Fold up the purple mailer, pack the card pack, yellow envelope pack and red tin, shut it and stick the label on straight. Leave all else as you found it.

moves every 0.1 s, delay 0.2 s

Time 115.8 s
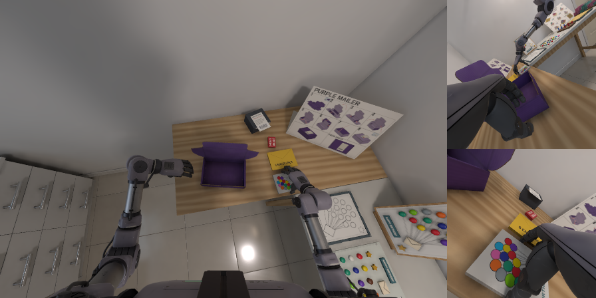C568 R590710289499600507480493598096t515481619i526601625m505617621r485599622l461600604e589641185 L453683292526596501404526498042t515481625i523425626m505425625r487425622l466424609e417647214 E500569

hold
Rm500488503
hold
R501504497
R501503496
R501503496m500490503
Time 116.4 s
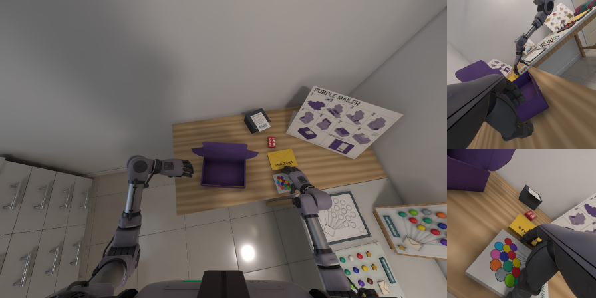C568 R590710289499600507480493598096t515481619i525601625m505616622r484600622l460604602e589641185 L453683292526597501404526498042t515481625i523425626m505425625r487425622l466424609e417647214 E500569

hold
R500504497m500492502
R500502500m500495501
hold
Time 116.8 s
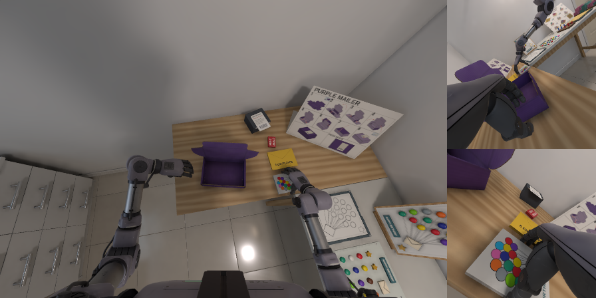C568 R590710288499600505480495598096t515481619i525601625m505607625r484601621l460604602e589641185 L453683292526597500404526498042t515481625i523425626m505425625r487425622l466424609e417647215 E500569

R500502500m500494500
L500500500
Rm500494500
Rm500493501
